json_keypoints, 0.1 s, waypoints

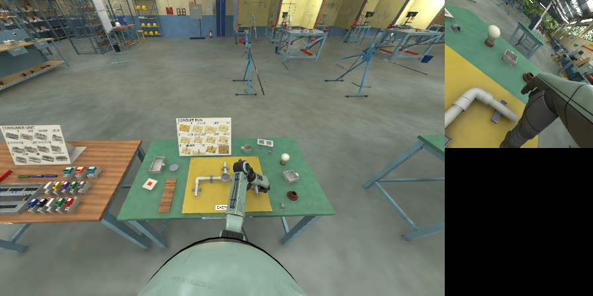R 589 -223 54, -4 -1 -100, 2 -100 1, 83, tips 19 -13 147, 20 125 148, 8 52 90, -13 48 80. Base. Head 0 45. Camera 112 0 891, 71 0 -71, 0 -100 0
{"arm": {"points": [593.1, -221.7, 174.2, 587.6, -171.8, 53.7, 589.9, -274.7, 54.9], "thumb": [19.3, -13.3, 147.4], "index": [19.6, 125.2, 148.0], "middle": [7.8, 52.5, 89.8], "ring": [-13.3, 48.4, 79.5]}, "base": [0.0, 0.0, 0.000], "head": [-0.001, 0.784]}

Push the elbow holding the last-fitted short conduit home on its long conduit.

{"arm": {"points": [602.4, -221.7, 189.2, 597.8, -177.9, 68.7, 599.7, -268.6, 69.8], "thumb": [19.3, -5.7, 148.4], "index": [19.6, 110.8, 149.7], "middle": [7.9, 52.2, 89.6], "ring": [-13.3, 48.5, 78.5]}, "base": [-0.8, 0.0, 0.000], "head": [0.001, 0.788]}
